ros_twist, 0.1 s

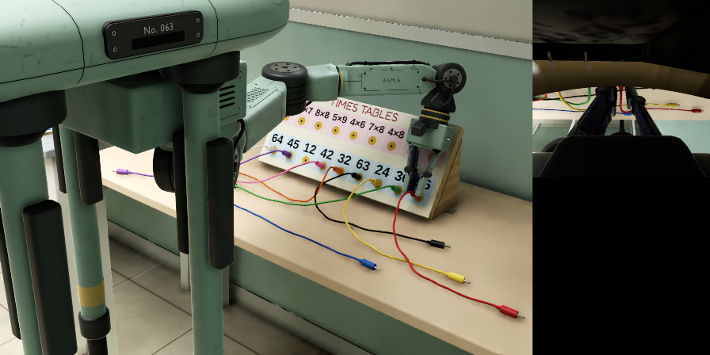R 774 -124 84, -34 0 -94, 1 -100 0, 13. Base. Camera -395 -631 636, 72 57 -40, 63 -77 3

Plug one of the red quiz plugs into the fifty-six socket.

twist: {linear: {x: 0.000, y: 0.000, z: 0.000}, angular: {x: 0.00, y: 0.00, z: 0.00}}
gripper: {position: 0.000}
cmd_vel: {linear: {x: 0.000, y: 0.000}, angular: {z: 0.00}}
